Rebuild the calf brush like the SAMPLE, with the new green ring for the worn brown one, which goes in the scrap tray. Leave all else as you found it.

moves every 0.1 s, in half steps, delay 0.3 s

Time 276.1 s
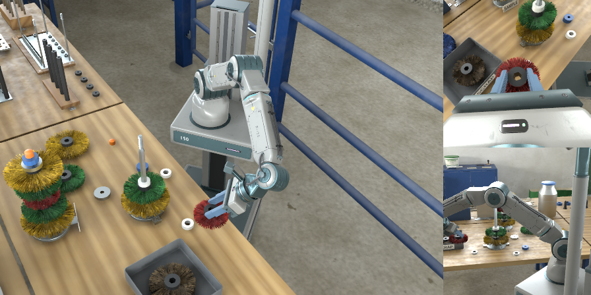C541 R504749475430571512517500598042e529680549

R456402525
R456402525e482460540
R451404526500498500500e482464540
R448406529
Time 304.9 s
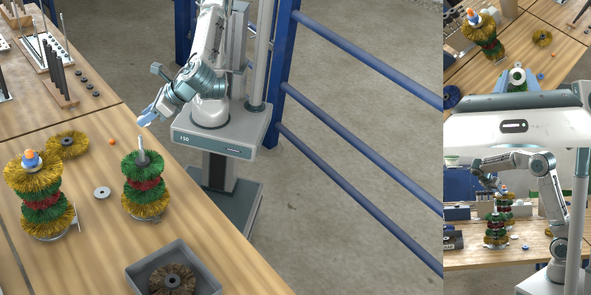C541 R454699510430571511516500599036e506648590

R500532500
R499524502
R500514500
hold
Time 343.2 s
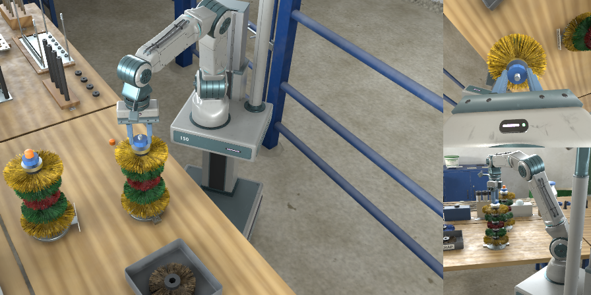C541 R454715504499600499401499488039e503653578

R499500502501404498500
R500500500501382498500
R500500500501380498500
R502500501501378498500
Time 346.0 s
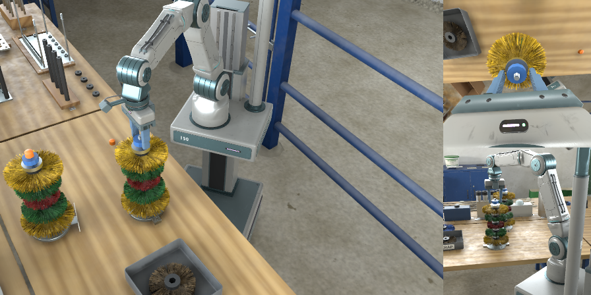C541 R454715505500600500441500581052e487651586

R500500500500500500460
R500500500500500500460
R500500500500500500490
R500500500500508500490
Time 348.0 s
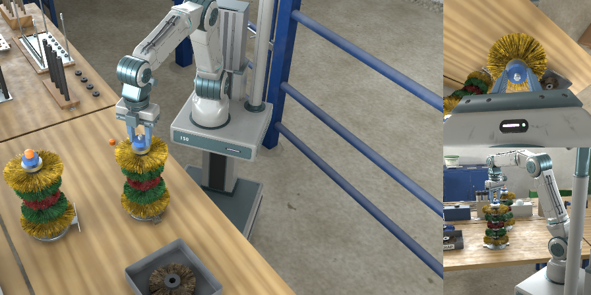C541 R454715504500600499591500459040e493651583

R500500500503620499500
R500500500503620499500
R500500500503620499500e520506485
R500500500504620499500
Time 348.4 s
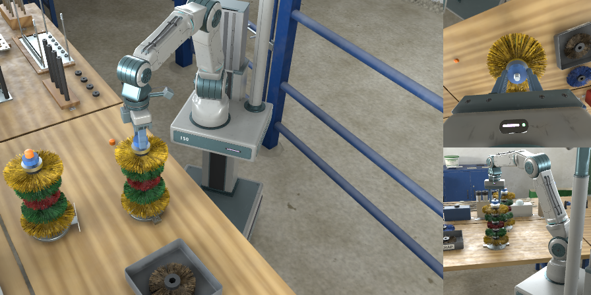C541 R454715505500600499528499404040e496651582

R500500500504620499500
R500500500503620499500
R500500500503622499500
R500500500503614499500
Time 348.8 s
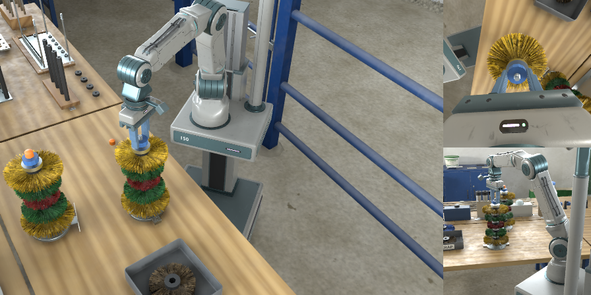C541 R454715505499600499445499417040e499652580

R500500500503572499500
hold
R500500500501504498500
hold
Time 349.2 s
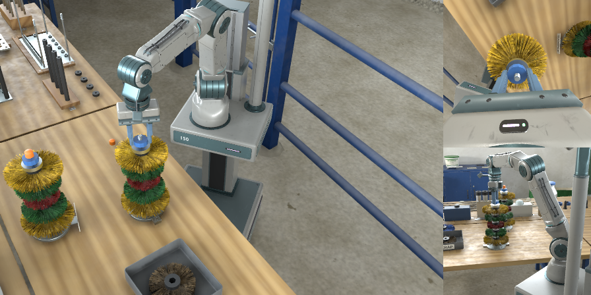C541 R454715505499600499401499484040e502653578

R500500500501492498513
R500500500501452498500
R500500500501408498500
R500500500501384498500
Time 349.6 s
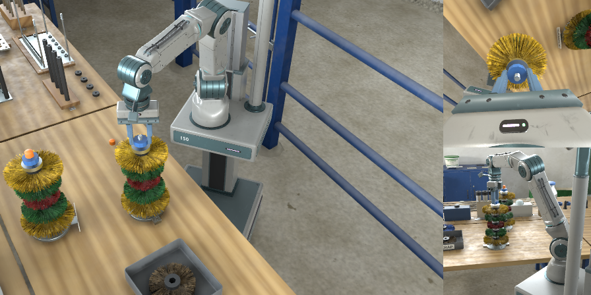C541 R454715505499600500401499488040e503653578

R500498500501380498500
R500500500501380498500
R499500502499380497500
R499500502498380499500
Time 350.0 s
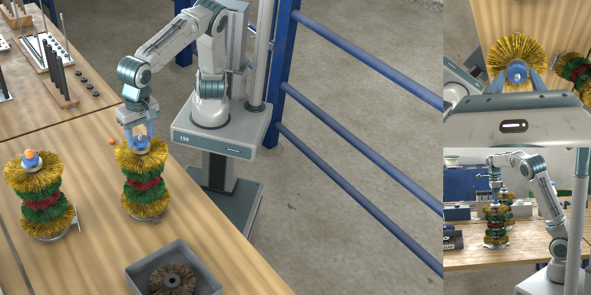C541 R454715504500600500429500430053e500652579

R500500500498380499500
R502500501500380500500
R500500500500380500500
R500500500501380498500
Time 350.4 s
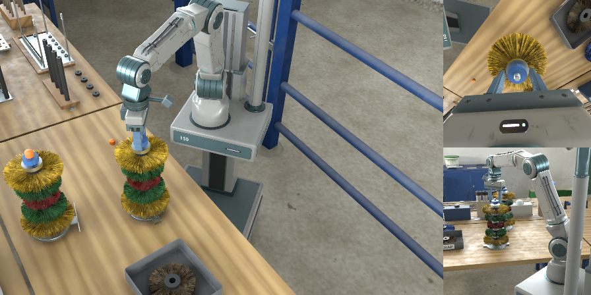C541 R454715505500600500508500400053e497652581

R500500500501380498500
R500500500499380497500
R500500500498380499500
R500500500498380499500
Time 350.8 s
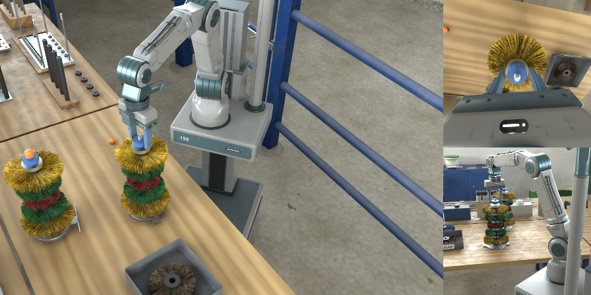C541 R454715505500600500581500442053e494651582

R500500500500380500500
R500498500500380500500
R500500500498380499500
R500500500499380497500
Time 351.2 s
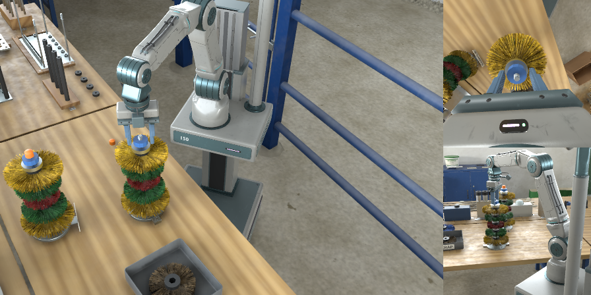C541 R454715504500600500597500525053e492651584

R499500502500380500500
R500500500500380500500
R500500500498380499500
R498500499499380497500e495500503
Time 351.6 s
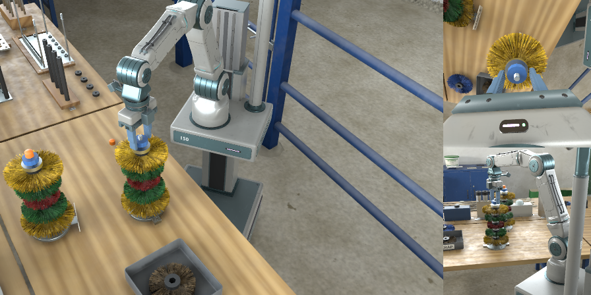C541 R454715505500600500543500590053e489651585

R500500500501388498500
R503500499500428500500
hold
hold
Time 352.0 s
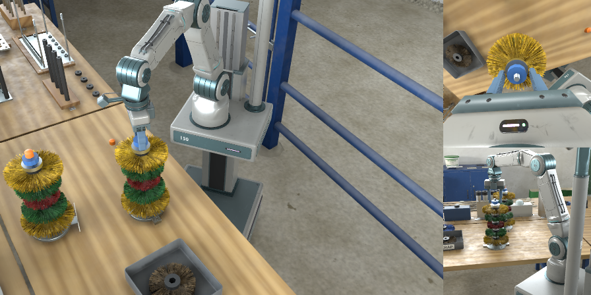C541 R454715505500600500459500591053e487651586

R500500500500500500500
hold
hold
R500500500500500500460
R500500500500500500460
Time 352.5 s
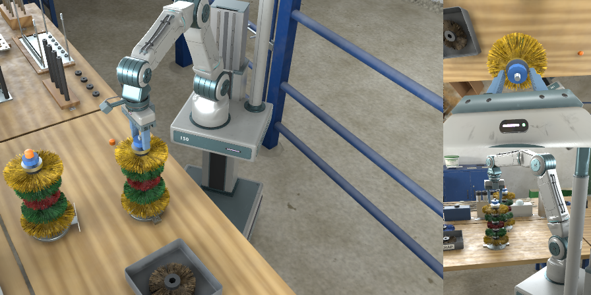C541 R454715504500600500440500580053e487651586

R500500500500500500460
R500500500500500500490
R500500500500508500490
R500500500500548500490
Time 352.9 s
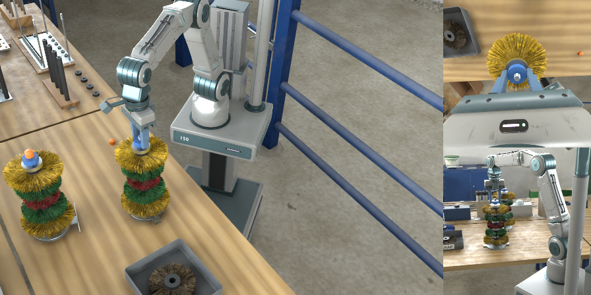C541 R454715505500600500440499580040e487651586

R500500500500592500500
R500500500500616500500
R500500500502620501500
R500500500502620501500
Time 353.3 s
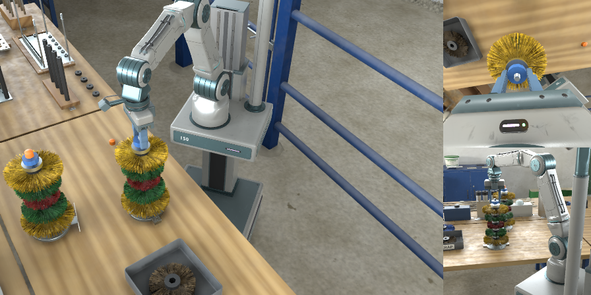C541 R454715505500600500460500592040e487651586

R500500500502620501500
R500500500502620501500
R500500500502622501500
R500500500504622501500
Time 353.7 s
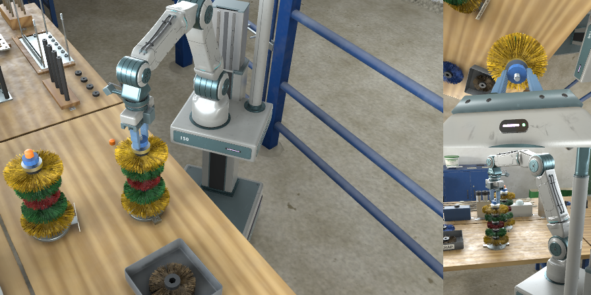C541 R454715505500600499544500590040e489651585

R500500500504620501500
R500500500502620501500
R500500500502620501500
R500500500502620501500
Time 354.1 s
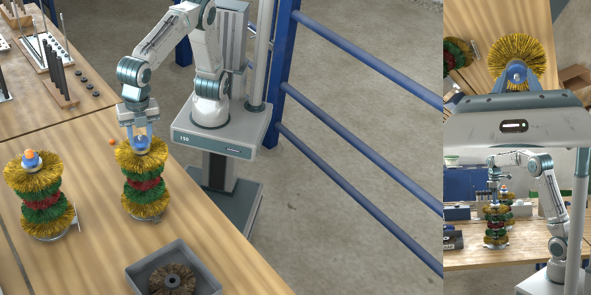C541 R454715504500600500597500523040e491651584

R500500500502620501500
R500500500502620501500
R500500500502620501500
R500500500504620501500
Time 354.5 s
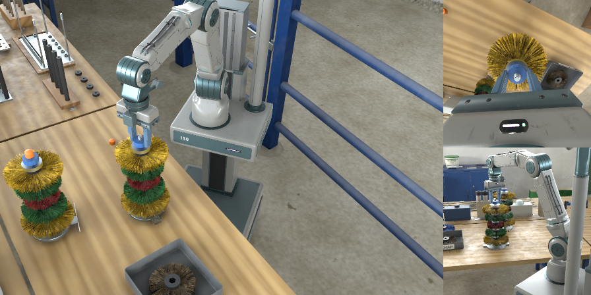C541 R454715504500600499581499441040e494651583

R500500500504620501500
R500500500504620501500
R500500500504622499500
R500500500503622499500e520506484
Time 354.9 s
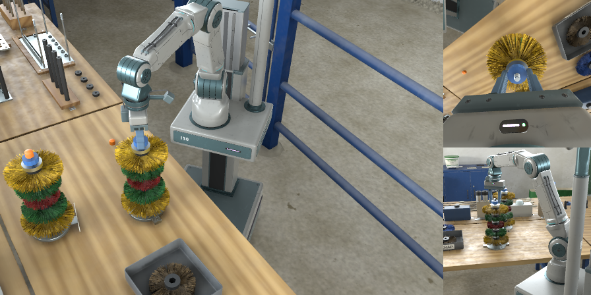C541 R454715505500600499507499400040e496651582

R500500500503620499500
R500500500503620499500
R500500500503612499500
R500500500503572499500
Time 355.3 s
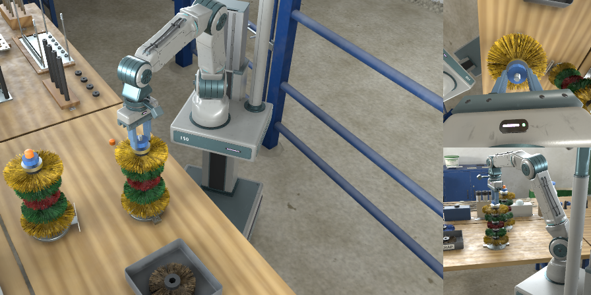C541 R454715505499600499428498431040e500652580

hold
R500500500501504498500
hold
R500500500501492498513
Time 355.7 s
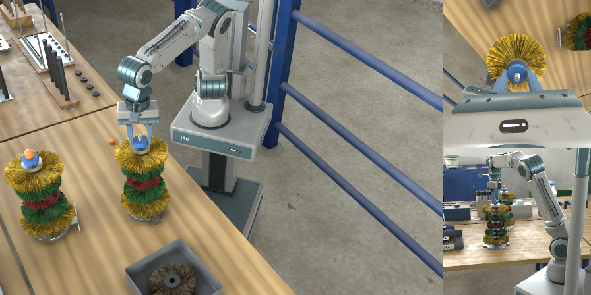C541 R454715505499600500401499488040e503653578

R500500500501452498500
R500500500501408498500
R499500502501384498500
R500498500501380498500
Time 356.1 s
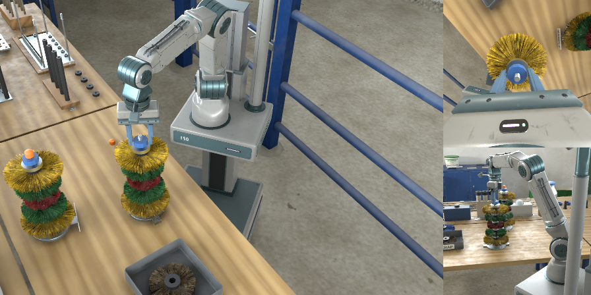C541 R454715505499600500401499483053e503653578

R500500500501380498500
R500500500499380497500
R500500500498380499500
R500500500498380499500
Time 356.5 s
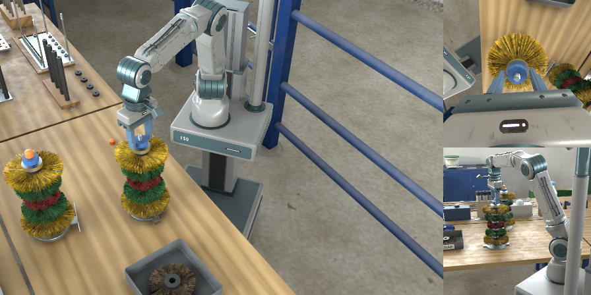C541 R454715504500600500446500416053e500652579

R502500501500380500500
R499500502500380500500
R500500500501380498500
R500500500499380497500
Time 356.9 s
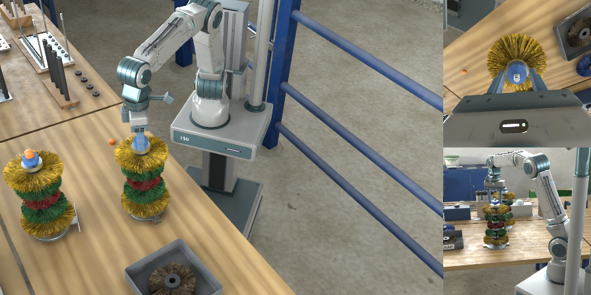C541 R454715504500600500529500404053e496651581

R500500500499380497500
R499498502498380499500
R500500500500380500500
R500500500500380500500
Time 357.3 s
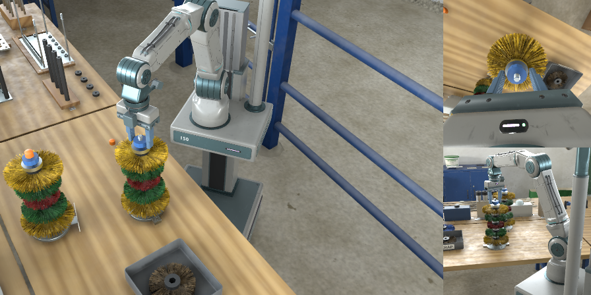C541 R454715505501600500592499461053e493651583

R500500500498380499500
R500500500498380499500
R500500500498380499500
R500500500500380500500
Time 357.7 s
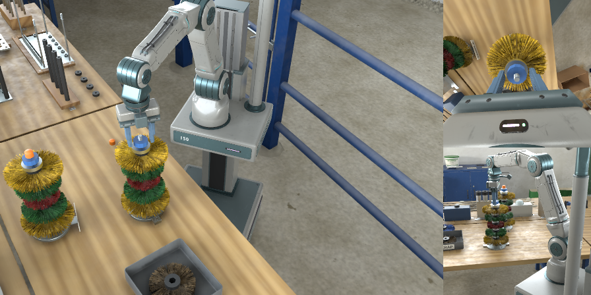C541 R454715505500600500589500545053e491651584

R500500500500380500500
R500500500499380497500
R500500500499380497500
R500500500498388499500e497500501
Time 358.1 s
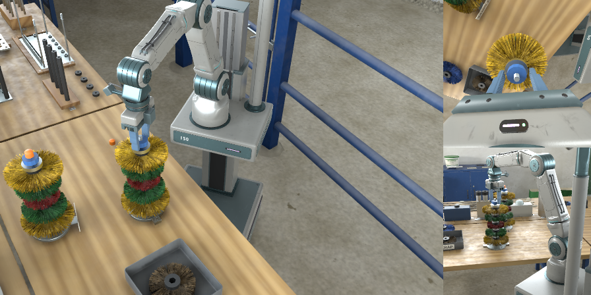C541 R454715505500600500522500597053e488651585

R500500500500428500500
R500500500500472500500
hold
hold
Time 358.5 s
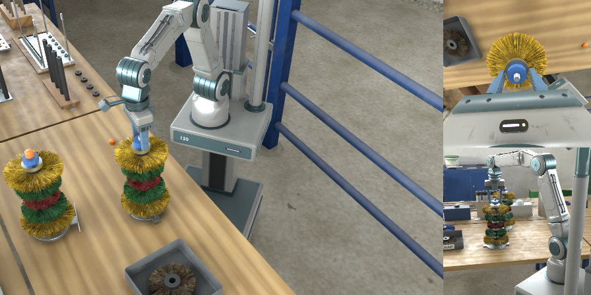C541 R454715505500600500444500583053e486651586

R502498501500502500460
R500500500500500500460
R500500500500500500460
R500500500500500500490
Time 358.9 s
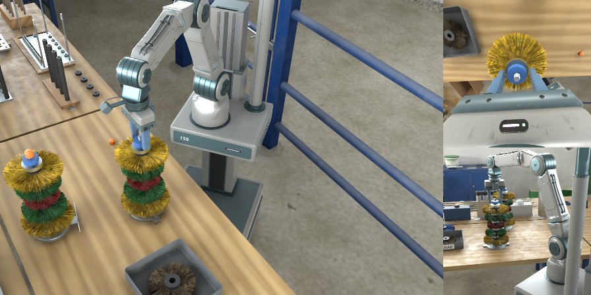C541 R454715505500600500440500580053e487651586

R500500500500508500490
R500500500500548500490
R500500500500592500500
R500500500502616501500
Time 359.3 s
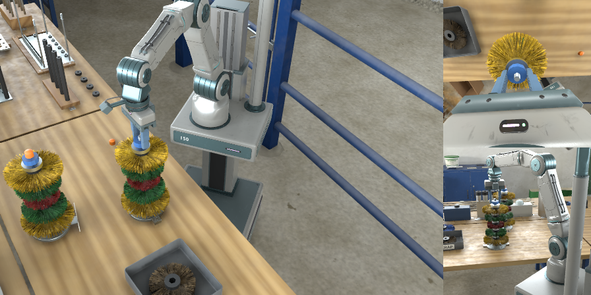C541 R454715505500600500441500580040e487651586

R500500500502620501500
R500500500502620501500
R499500502504620501500
R499500502504620501500
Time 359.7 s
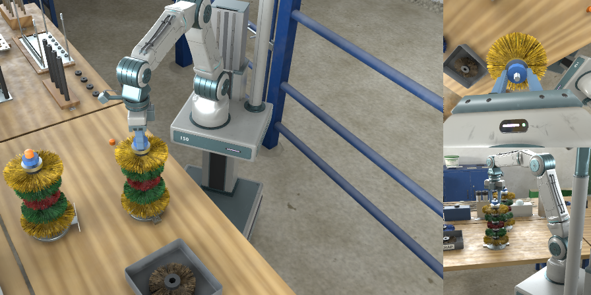C541 R454715505501600500502500600040e488651585

R499500502504622501500
R499500502502622501500
R499500502502620501500
R499500502502620501500
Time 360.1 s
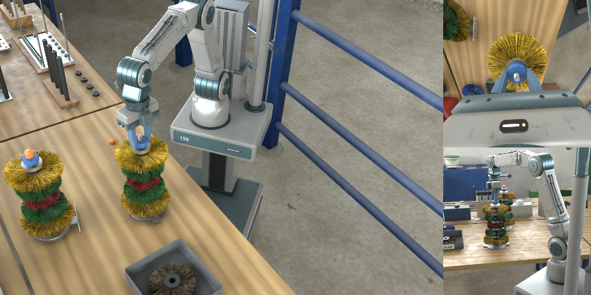C541 R454715504500600499578501563040e490651585

R501500503502620501500
R501500503502620501500
R501500503502620501500
R501500503502620501500
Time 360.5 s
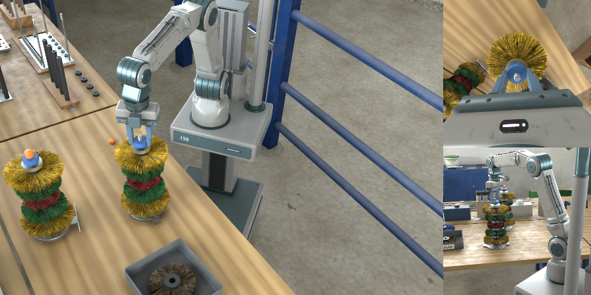C541 R454715504500600499598500480040e493651583

R501500503503620499500
R502500501503620499500
R502500501502620501500
R502500501504620501500
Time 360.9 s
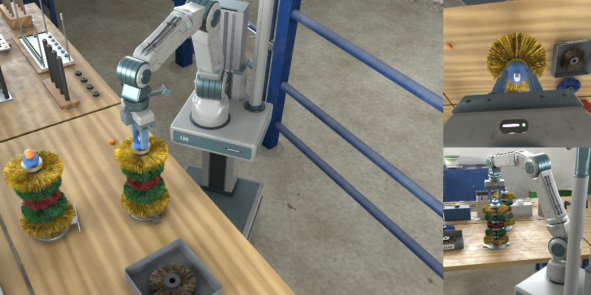C541 R454715504500600499548499412040e495651583

R502500501504622499500
R502500501503622499500
R502500501503620499500e520506484
R502500501503620499500
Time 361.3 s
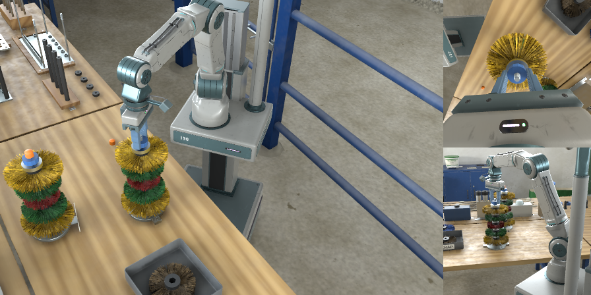C541 R454716505499600499464499407040e498651581

R500500500503614499500
R501500498501574498500
hold
hold
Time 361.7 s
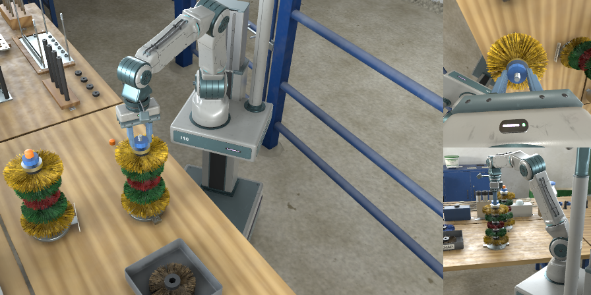C541 R454716505499600500406499467040e502652579

hold
R501500498501452498513
R501500498501404498500
R500500500499380497500
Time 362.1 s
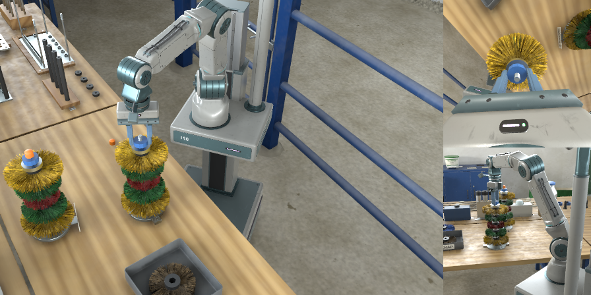C541 R454716505499600500401499488040e503653578

R499500502499380497500
R499500502498380499500
R500500500500380500500
R500500500500380500500
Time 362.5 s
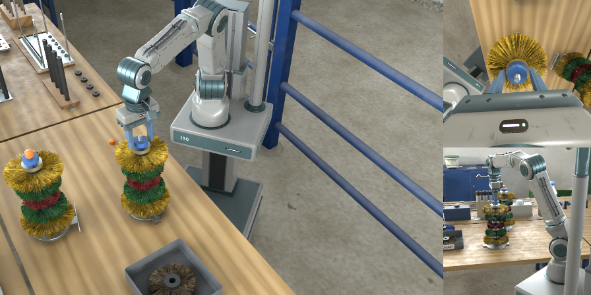C541 R454716505500600500429500430053e500652579

R500500500501380498500
R500500500499380497500
R500498500499380497500
R500498500498380499500
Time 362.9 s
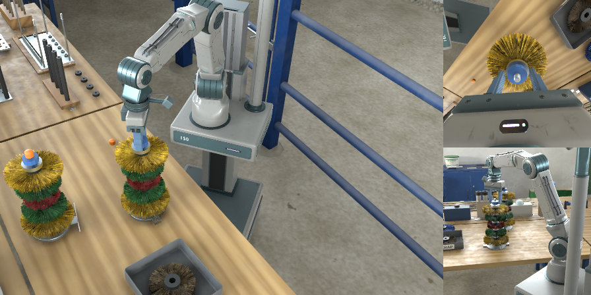C541 R454716505500600500508500400053e497651581

R500500500500388500500
R500500500500428500500
R500500500500472500500
R500500500
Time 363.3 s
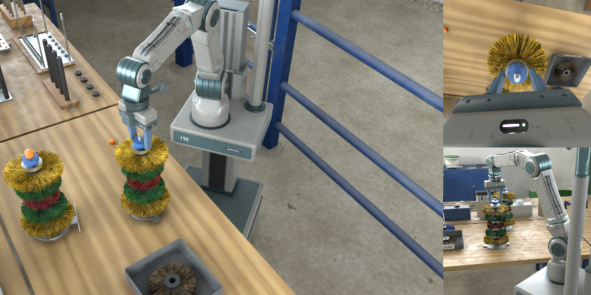C541 R454716505500600500581500441053e494651583

hold
R500500500500500500460
R500500500500500500460
R500500500500500500460
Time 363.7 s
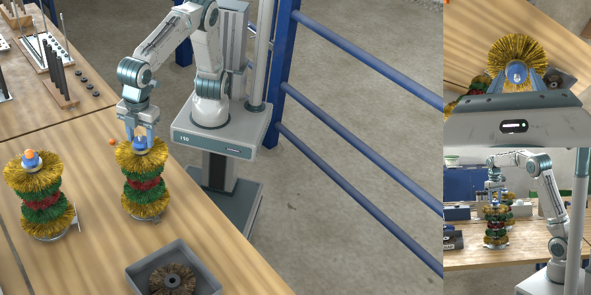C541 R454716505500600500592500460053e493651583

R500500500500500500490
R500500500500506500490
R500500500500538500490
R500500500500570500500
R500500500500588500500
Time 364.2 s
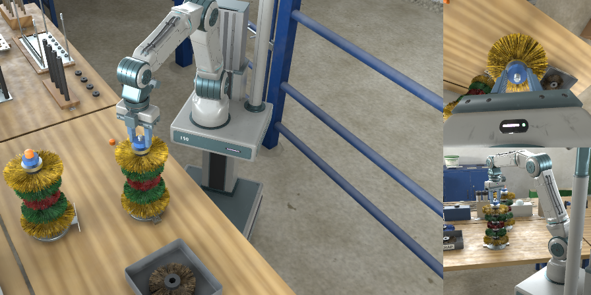C541 R454716505500600500592500461040e493651583

R500500500500588500500
R500500500502568501500
R500500500502544501500
R500500500502534501500
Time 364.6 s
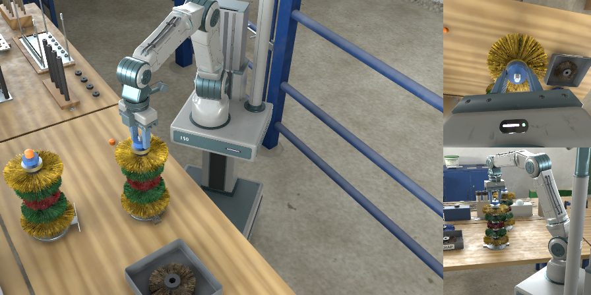C541 R454716505500600500568500427040e494651582

R500500500502532501500
R500500500502532501500
R500500500502532501500
R500500500502532501500
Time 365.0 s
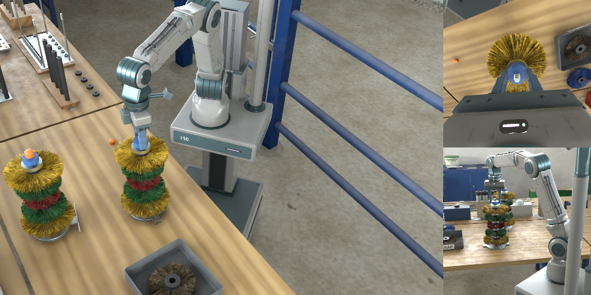C541 R454716505500600499537499407040e495651582

R500500500502532501500
R500500500502530501500
R500500500502530501500
R500500500500498500500
